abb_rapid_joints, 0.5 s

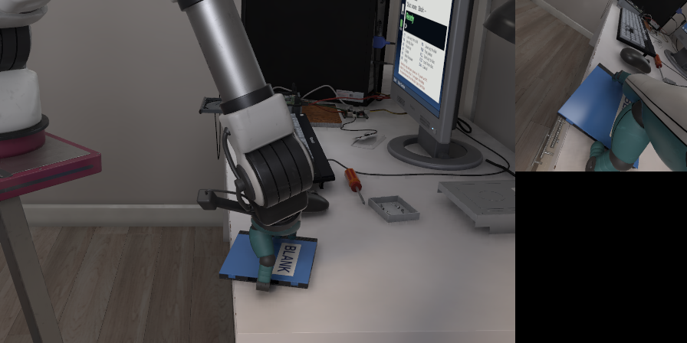R joints 91 52 9 104 33 49 -147, 413 -569 -2, 0 0 -100, 81 58 1, 96, tips 16 16 107, 27 143 97, 4 154 102, -18 145 97. Camera -213 -1086 456, 71 61 -34, 66 -75 3
MoveAbsJ [90.9,52.0,9.2,104.0,33.3,49.4,-147.1], vmax, fine, tool0;
g_MoveTo 96.0;
Set_thumb [15.6,16.2,106.8];
Set_index [26.8,142.9,97.0];
Set_middle [4.1,153.7,101.8];
Set_ring [-17.9,144.5,97.5];

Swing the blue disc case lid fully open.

MoveAbsJ [90.8,52.0,9.1,103.9,33.3,49.3,-147.0], vmax, fine, tool0;
Set_thumb [15.7,16.9,106.9];
Set_index [26.9,142.4,97.3];
Set_middle [4.1,142.1,113.5];
Set_ring [-18.0,144.5,97.5];
